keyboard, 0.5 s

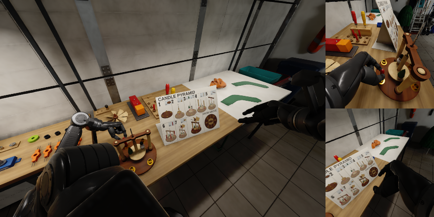R 290 270 280, -46 77 45, 70 0 71, 21, tips 15 21 124, 15 72 126, 6 44 75, -10 40 66, -21 39 59. L -219 507 357, 48 80 -36, -61 1 -79, 2, tips 15 -33 124, 16 -56 126, 6 -45 63, -10 -43 56, -22 -42 51. Base. Head 44 39. Camera 605, 0 64 77, 100 1 0

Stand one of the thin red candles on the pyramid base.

L> f12 x2
